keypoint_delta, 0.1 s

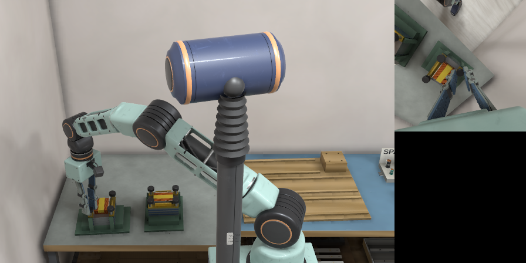R -339 1069 1330, 0 100 -1, -53 -1 -85, 20. Base. Camera 1170, 0 52 85, 100 1 0

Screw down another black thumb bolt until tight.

R500500501507500513491500487 B500500500
